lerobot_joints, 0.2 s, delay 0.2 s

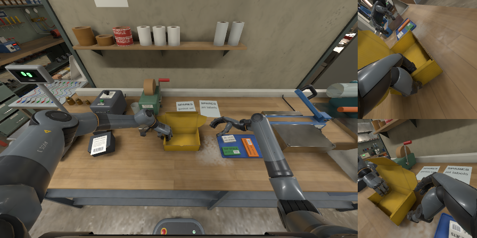R joints 13 28 3 92 79 -73 4, 571 -214 992, -20 75 -63, 96 26 1, 58, tips 17 10 124, 27 84 125, 6 84 125, -16 84 121. L joints 71 44 -108 65 -29 38 85, 573 89 894, 4 4 -100, -1 100 4, 3, tips 16 -39 122, 25 -58 123, 6 -59 124, -14 -59 120. Torso joints 779. Base. Head 0 46. Camera 126 0 1536, 70 0 -71, 0 -100 0
{"right_j1.pos": 12.6, "right_j2.pos": 28.0, "right_j3.pos": 3.0, "right_j4.pos": 92.1, "right_j5.pos": 79.0, "right_j6.pos": -72.8, "right_j7.pos": 3.8, "right_grip.pos": 60, "right_thumb_x.pos": 16.7, "right_thumb_y.pos": 9.6, "right_thumb_z.pos": 123.6, "right_index_x.pos": 26.9, "right_index_y.pos": 83.5, "right_index_z.pos": 124.8, "right_middle_x.pos": 5.6, "right_middle_y.pos": 84.1, "right_middle_z.pos": 124.9, "right_ring_x.pos": -15.9, "right_ring_y.pos": 83.9, "right_ring_z.pos": 120.8, "left_j1.pos": 71.3, "left_j2.pos": 44.3, "left_j3.pos": -108.1, "left_j4.pos": 65.0, "left_j5.pos": -28.8, "left_j6.pos": 37.5, "left_j7.pos": 84.6, "left_grip.pos": 3, "left_thumb_x.pos": 16.2, "left_thumb_y.pos": -38.9, "left_thumb_z.pos": 121.7, "left_index_x.pos": 24.5, "left_index_y.pos": -58.0, "left_index_z.pos": 123.5, "left_middle_x.pos": 5.6, "left_middle_y.pos": -58.7, "left_middle_z.pos": 123.6, "left_ring_x.pos": -13.7, "left_ring_y.pos": -59.3, "left_ring_z.pos": 120.2, "t1.pos": 779.3, "forward.pos": 0.0, "left.pos": 0.0, "turn_left.pos": 0.0, "pan.pos": 0.1, "tilt.pos": 45.8}

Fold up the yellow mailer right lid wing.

{"right_j1.pos": 28.5, "right_j2.pos": 27.7, "right_j3.pos": 1.4, "right_j4.pos": 69.8, "right_j5.pos": 80.3, "right_j6.pos": -72.4, "right_j7.pos": -2.4, "right_grip.pos": 60, "right_thumb_x.pos": 16.8, "right_thumb_y.pos": 9.9, "right_thumb_z.pos": 123.6, "right_index_x.pos": 26.6, "right_index_y.pos": 83.6, "right_index_z.pos": 124.8, "right_middle_x.pos": 5.6, "right_middle_y.pos": 83.5, "right_middle_z.pos": 124.7, "right_ring_x.pos": -15.4, "right_ring_y.pos": 83.3, "right_ring_z.pos": 120.8, "left_j1.pos": 70.5, "left_j2.pos": 43.4, "left_j3.pos": -108.4, "left_j4.pos": 63.8, "left_j5.pos": -28.8, "left_j6.pos": 37.7, "left_j7.pos": 84.3, "left_grip.pos": 0, "left_thumb_x.pos": 22.2, "left_thumb_y.pos": -72.4, "left_thumb_z.pos": 102.9, "left_index_x.pos": 22.5, "left_index_y.pos": -38.1, "left_index_z.pos": 114.5, "left_middle_x.pos": 5.6, "left_middle_y.pos": -47.0, "left_middle_z.pos": 118.7, "left_ring_x.pos": -13.7, "left_ring_y.pos": -54.6, "left_ring_z.pos": 118.5, "t1.pos": 778.7, "forward.pos": -0.1, "left.pos": 0.0, "turn_left.pos": 0.1, "pan.pos": 0.0, "tilt.pos": 45.8}
